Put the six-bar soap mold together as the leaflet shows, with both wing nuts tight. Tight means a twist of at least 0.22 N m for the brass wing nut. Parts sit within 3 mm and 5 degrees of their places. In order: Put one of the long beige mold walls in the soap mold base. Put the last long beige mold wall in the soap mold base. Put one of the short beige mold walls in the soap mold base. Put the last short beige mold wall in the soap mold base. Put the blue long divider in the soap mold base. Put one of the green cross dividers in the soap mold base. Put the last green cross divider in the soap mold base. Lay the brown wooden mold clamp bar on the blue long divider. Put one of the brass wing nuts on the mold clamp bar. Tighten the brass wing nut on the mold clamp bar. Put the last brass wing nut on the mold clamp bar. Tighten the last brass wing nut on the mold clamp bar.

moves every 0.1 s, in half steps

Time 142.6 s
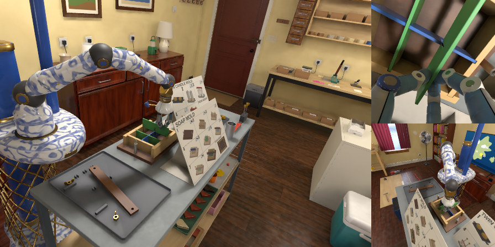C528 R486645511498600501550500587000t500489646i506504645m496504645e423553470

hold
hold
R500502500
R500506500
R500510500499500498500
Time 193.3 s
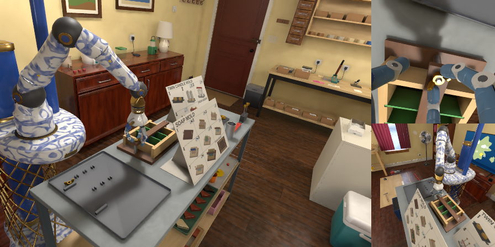C528 R459647477501600501437499578041t500456647i518509647m482511647e403531450

R491500495500610500500i499506501m501497499
R488500498500610500500
R492498501500610500500
R491500504500610500500
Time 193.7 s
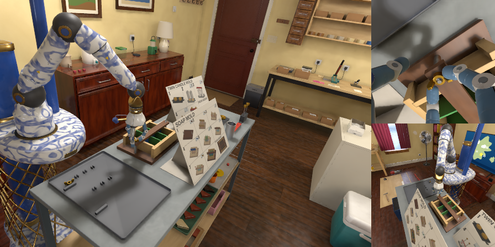C528 R457647476501600501506499600042t500456647i518513647m481510646e400529457

R491500504500610500500
R493500505500610500500i500496499m500502501
R494500507501612502500i501493498m500503501
R495500509501612502500i501492497e494498539
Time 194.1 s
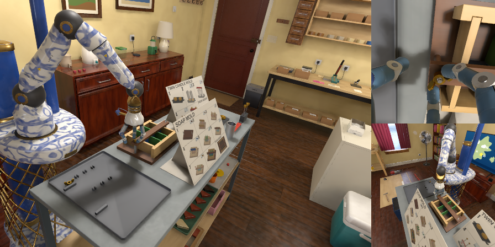C528 R455647478501600500585499552042t500456647i519509647m481512647e398527464

R497500508500610500500i499496497m501500500
R497500510500610500500i498501498m502496499
R499500509500610500500i497507500m502493498
R504500509500610500500
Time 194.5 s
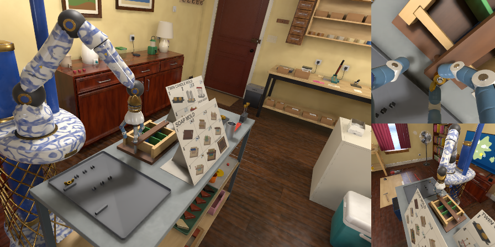C528 R454648480500600499596500471041t500456647i518507644m482513647e397527472

R506500509500610500500
R507500506500612500500
R506500504500612500500
R508498503499610498500i502502504m500502501
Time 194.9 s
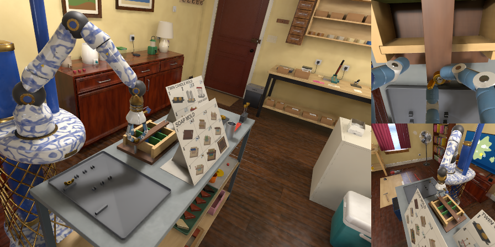C528 R456648481499600500550500414040t500456647i517510645m482509646e398529478

R509498501499610498500i501501504m500504501
R508500499500610500500m499505501
R509502496500610500500i500503502m500503500
R509500494499610498500i499505500m500499500
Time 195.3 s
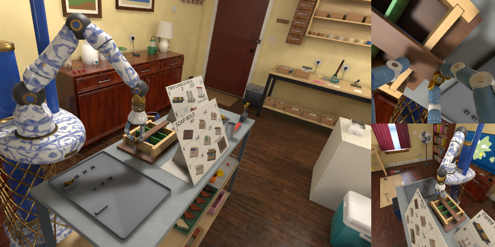C528 R458648482499600500459500409042t500456647i519509648m482514647e398531485

R506500493499610498500i498507499
R505500491500610500500i499508497m500497499
R503500492500606500500i500509498
R501498493500588500500i501507497
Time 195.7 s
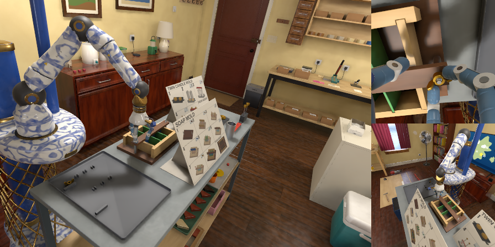C528 R460648480499600501405500469042t500456647i518513646m482511647e398534491

R498496494500560500500i500503498
R499480498500518500500i499498499
R499466503500484500500i498493501
R498474501500480500500i496489502
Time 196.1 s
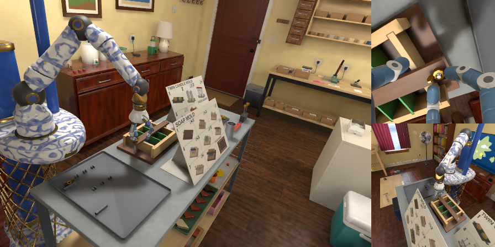C528 R459644480500600501401500488042t500456647i519513645m482510646e396532492

R500492500i499495502
Ri500500501
Ri501503500
R500500500500496500500
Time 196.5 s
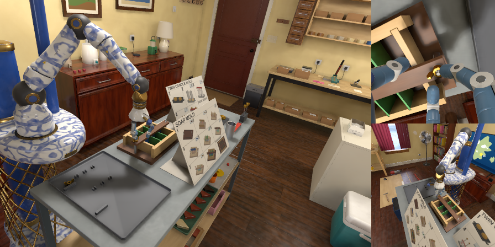C528 R459643480500600501401500485040t500456647i518509647m482511646e395532491

R499500503500476500500
R498500505500452500500i500501500
R496500506500426500500
R496500506498404501500
